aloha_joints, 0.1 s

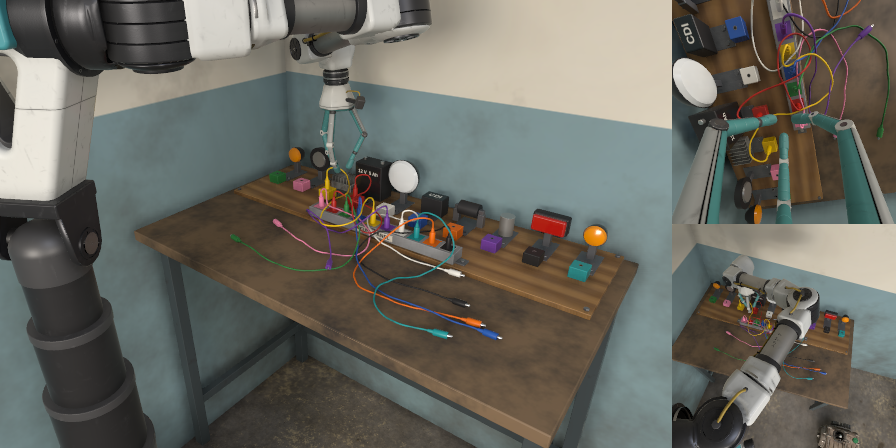R joints 91 51 -108 91 88 -74 -66, 617 -349 148, 0 -4 -100, -30 95 -4, 26, tips 0 -19 199, 17 10 200, -17 9 199. Torso joints 460. Base. Camera -589 -516 608, 88 13 -46, 14 -99 -1
[1.593, 0.883, -1.885, 1.594, 1.536, -1.295, -1.159, 0.15, 0.000, -0.019, 0.199, 0.017, 0.010, 0.200, -0.017, 0.009, 0.199, 0.460, 0.000, 0.000, 0.000]

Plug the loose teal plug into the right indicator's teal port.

[1.621, 1.061, -1.908, 1.835, 1.460, -1.335, -1.003, 0.15, 0.000, -0.020, 0.200, 0.017, 0.010, 0.199, -0.017, 0.009, 0.199, 0.460, 0.000, 0.000, 0.000]
